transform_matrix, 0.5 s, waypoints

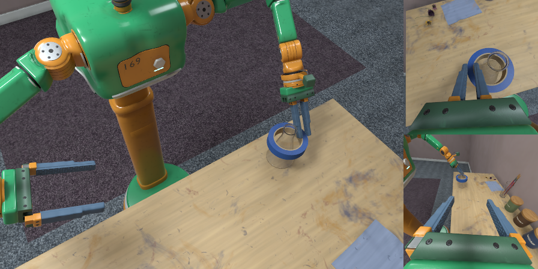R 381 -222 316, 17 91 -37, 98 -17 3, 80. L 403 333 107, 66 -14 -74, -21 -98 0, 15. Camera 704 -189 840, -49 30 -81, 52 85 0
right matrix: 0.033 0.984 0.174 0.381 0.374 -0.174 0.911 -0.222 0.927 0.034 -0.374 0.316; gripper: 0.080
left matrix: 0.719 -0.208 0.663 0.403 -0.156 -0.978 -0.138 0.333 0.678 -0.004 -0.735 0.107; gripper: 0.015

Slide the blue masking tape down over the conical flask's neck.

right matrix: 0.033 0.984 0.174 0.381 0.373 -0.174 0.912 -0.222 0.927 0.035 -0.373 0.316
left matrix: 0.719 -0.208 0.663 0.402 -0.156 -0.978 -0.139 0.333 0.677 -0.003 -0.736 0.073; gripper: 0.000
